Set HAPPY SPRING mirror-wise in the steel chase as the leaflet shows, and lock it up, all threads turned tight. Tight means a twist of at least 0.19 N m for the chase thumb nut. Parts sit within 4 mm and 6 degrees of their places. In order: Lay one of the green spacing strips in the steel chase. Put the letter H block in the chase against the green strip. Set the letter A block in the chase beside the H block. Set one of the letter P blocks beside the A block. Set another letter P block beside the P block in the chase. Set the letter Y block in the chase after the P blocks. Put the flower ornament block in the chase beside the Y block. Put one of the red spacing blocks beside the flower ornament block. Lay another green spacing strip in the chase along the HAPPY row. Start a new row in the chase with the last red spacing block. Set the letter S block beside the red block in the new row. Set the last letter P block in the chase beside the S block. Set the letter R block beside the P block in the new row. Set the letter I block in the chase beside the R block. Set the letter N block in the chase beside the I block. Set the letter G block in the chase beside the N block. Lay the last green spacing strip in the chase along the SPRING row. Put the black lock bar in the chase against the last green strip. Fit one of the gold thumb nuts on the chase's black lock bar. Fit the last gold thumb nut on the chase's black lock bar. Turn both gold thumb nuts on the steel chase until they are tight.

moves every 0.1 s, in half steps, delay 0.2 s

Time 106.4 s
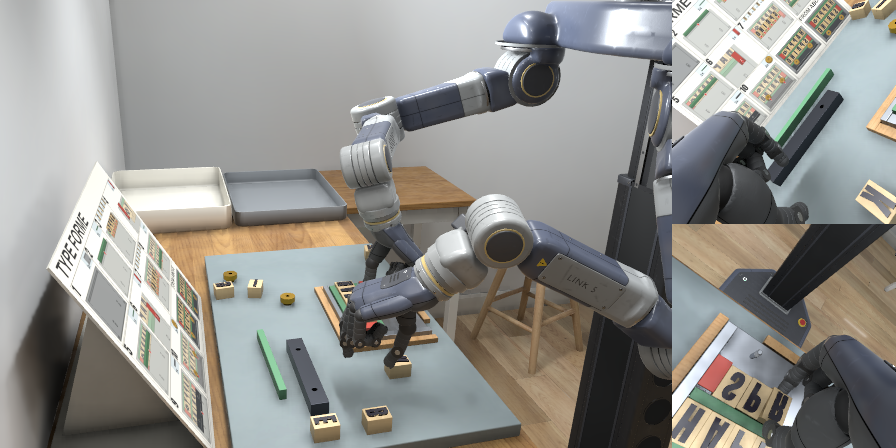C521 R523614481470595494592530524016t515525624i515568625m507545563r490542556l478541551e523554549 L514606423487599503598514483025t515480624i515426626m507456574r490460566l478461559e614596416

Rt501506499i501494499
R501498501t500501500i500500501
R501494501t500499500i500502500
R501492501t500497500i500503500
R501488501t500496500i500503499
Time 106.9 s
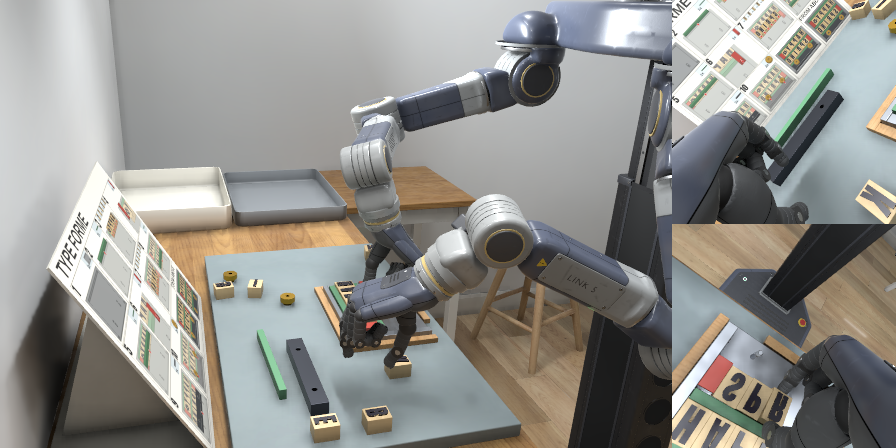C521 R523614481470595494592530524017t515524624i515569626m507545563r490542556l478541551e523555549 L514606423487599503598514483025t515480624i515426626m507456574r490460566l478461559e614596416

R501482501
R501474501i500502500m500499504r500498503l501498502
R500472503t500499500m500499507r500498506l500498505e494482503
R493478504500508497500m499499508r500500505l500499504
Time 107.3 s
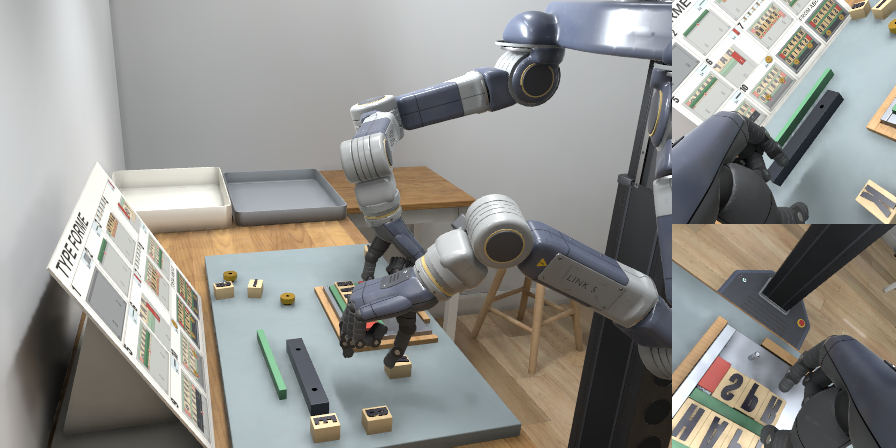C521 R523611481470595494592530524023t515521624i515572625m507544563r490542556l478541551e522554549 L514606423487599503598514483025t515480624i515426626m507456574r490460566l478461559e614596416

R481488506500520494500i500501500m499500506r500500503l500501504
R458492511500540492500m500500504r500500502l501500504
R438492515499556487500r500500502l501499504
R425494519498568483500m500500502r500500502e500502521
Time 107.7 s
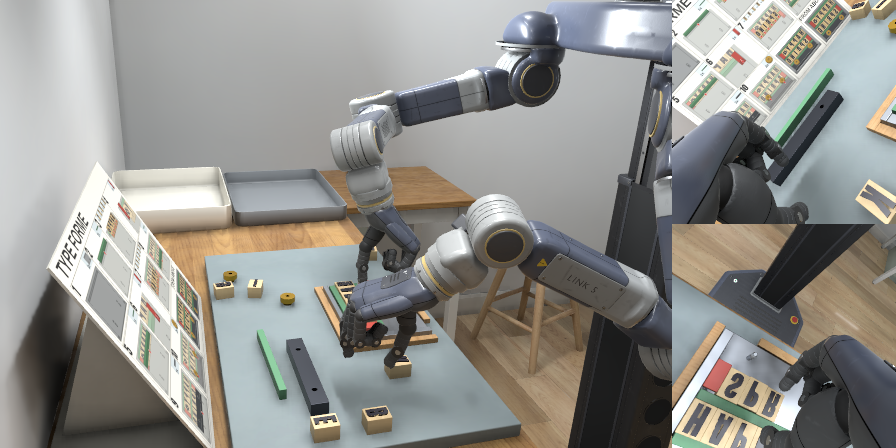C521 R520607482472596497595528514023t515520624i515574625m506543572r490541562l478540556e522551550 L514606423487599503598514483025t515480624i515426626m507456574r490460566l478461559e614596416

R420498521497574481500r500500502e502502523
R417498521492576483500r500500502e503508524
R418500523489576485500r500500502e503508527
R417500524488578487500
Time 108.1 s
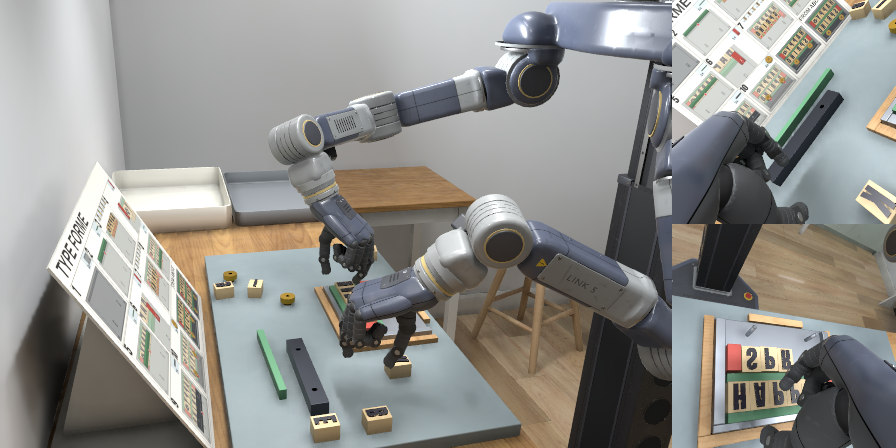C521 R505606486484599506594517469023t515520624i515574625m506543574r490541564l479539559e522552554 L514606423487599503598514483025t515480624i515426626m507456574r490460566l478461559e614596416

R418498526486578488500
R421498526483576491500
R422500524483576493500
R427502523483570496500e514518539
